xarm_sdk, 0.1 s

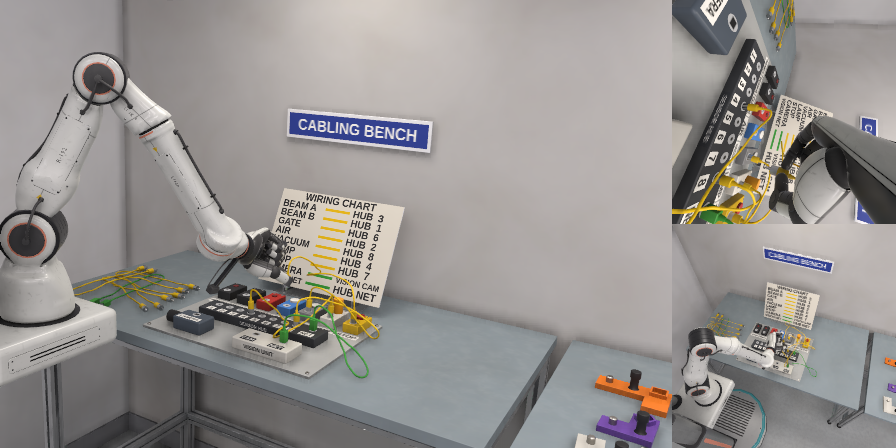R 561 -320 150, 66 -55 -51, 64 77 1, 0, tips 27 51 154, 26 80 157, 9 64 88, -14 61 80, -31 60 72. Base. Camera -794 -1199 671, 85 47 -22, 50 -87 6
arm.set_servo_cartesian([560.8, -319.6, 149.9, 179.2, 59.1, 139.5])
arm.set_gripper_position(2)
arm.move_thumb(27.0, 50.7, 154.3)
arm.move_index(25.8, 80.1, 156.6)
arm.move_middle(9.3, 64.4, 88.5)
arm.move_ring(-14.2, 61.2, 79.5)
arm.move_little(-31.3, 60.0, 71.7)
base.move(0.0, 0.0, 0.0)

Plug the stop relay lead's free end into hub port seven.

arm.set_servo_cartesian([560.2, -320.5, 123.0, 179.3, 59.1, 139.6])
arm.set_gripper_position(0)
arm.move_thumb(27.5, 60.7, 149.3)
arm.move_index(27.3, 71.7, 152.2)
arm.move_middle(9.4, 64.4, 88.6)
arm.move_ring(-14.5, 61.2, 78.8)
arm.move_little(-30.5, 59.8, 71.5)
